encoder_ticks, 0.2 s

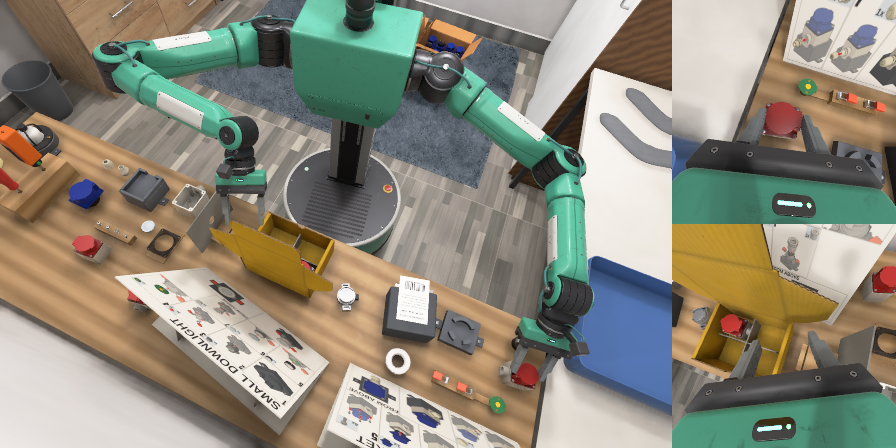R joints 102 47 -94 122 -116 71 65, 596 -139 170, 61 17 -77, 28 -96 1, 69. L joints 64 66 -58 73 -104 54 2, 742 602 72, 66 -2 -76, -3 -100 -1, 52. Torso joints 512. Base. Camera 965 154 964, -47 -8 -88, -26 97 5
3205,2582,983,3441,724,2856,2786,69,2775,2801,1393,2884,863,2661,2075,52,512,0,0,2048

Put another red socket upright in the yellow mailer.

3222,2659,976,3452,744,2849,2751,69,2783,2804,1395,2888,864,2671,2076,42,513,0,0,2048
